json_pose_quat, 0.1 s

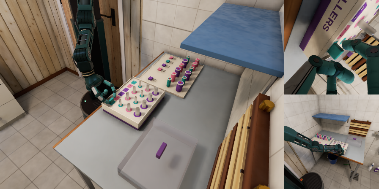R 661 -134 905, 75 34 -57, 48 32 82, 45, tips 0 29 106, 27 16 152, -27 16 152. Base. Camera 1219 -283 1468, -62 39 -68, 50 87 4
{"arm": {"position": [0.661, -0.134, 0.905], "rotation": [0.269, 0.445, 0.767, 0.376], "gripper": 0.045, "thumb": [0.000, 0.029, 0.106], "index": [0.027, 0.016, 0.152], "middle": [-0.027, 0.016, 0.152]}, "base": [0.000, 0.000, 0.000]}

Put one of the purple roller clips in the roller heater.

{"arm": {"position": [0.661, -0.133, 0.922], "rotation": [0.268, 0.448, 0.765, 0.377], "index": [0.028, 0.016, 0.153], "middle": [-0.028, 0.016, 0.153]}}
